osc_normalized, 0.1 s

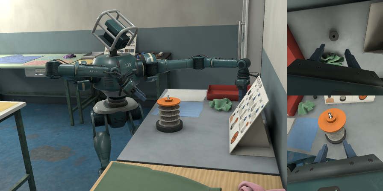R 361 80 191, 16 69 -71, 98 -22 1, 50. L 346 706 90, 1 0 -100, 63 -78 1, 66. Base. Camera 1885 -316 712, -92 24 -31, 27 96 -6

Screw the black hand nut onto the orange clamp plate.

[0.000, 0.000, 0.000, 0.000, 0.000, 0.000, 0.09, 0.011, 0.032, -0.053, 0.000, 0.000, 0.000, -0.19, 0.000, 0.000, 0.000]
